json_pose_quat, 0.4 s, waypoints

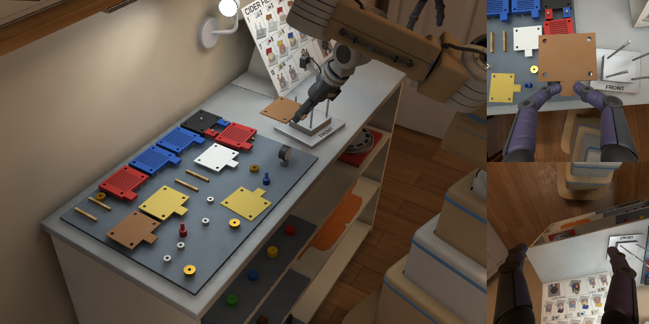R 387 -136 267, 0 0 -100, 0 100 0, 126, tips 0 -74 146, 0 74 147. L 412 291 149, 47 13 -88, 26 -97 0, 16, tips 0 17 145, 0 -16 146. Base. Camera -353 1100 871, 61 -50 -62, -63 -78 0
{"right": {"position": [0.387, -0.136, 0.267], "rotation": [0.001, 0.000, -1.000, -0.001], "gripper": 0.126, "thumb": [0.000, -0.074, 0.146], "index": [0.000, 0.074, 0.147]}, "left": {"position": [0.412, 0.291, 0.149], "rotation": [0.033, -0.960, -0.126, -0.247], "gripper": 0.016, "thumb": [0.000, 0.017, 0.145], "index": [0.000, -0.016, 0.146]}, "base": [0.000, 0.000, 0.000]}

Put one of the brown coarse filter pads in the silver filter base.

{"right": {"position": [0.386, -0.135, 0.267], "rotation": [0.001, 0.000, -1.000, 0.001]}, "left": {"position": [0.411, 0.292, 0.149], "rotation": [0.032, -0.960, -0.126, -0.247], "gripper": 0.001, "thumb": [0.000, -0.018, 0.123], "index": [0.000, 0.033, 0.108]}, "base": [-0.010, -0.029, -0.130]}
